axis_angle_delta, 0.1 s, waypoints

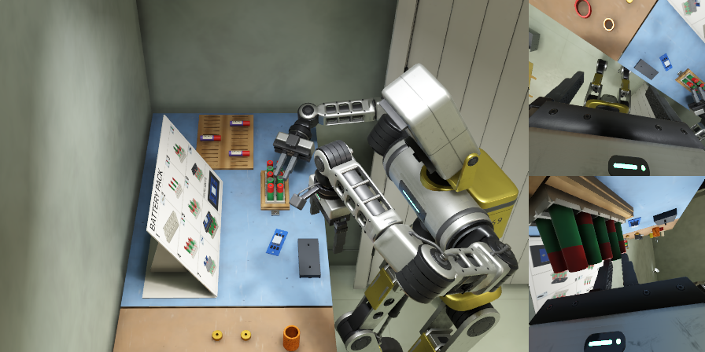R 272 -398 88, 67 66 -34, -70 71 0, 17. L 341 23 335, 0 0 -100, 0 -100 0, 110. Base. Camera 831 918 1484, -26 -67 -70, -93 36 0

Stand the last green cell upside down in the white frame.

right position: 0.0 0.0 -0.3; gripper: 1.3
left position: 0.0 0.0 0.0
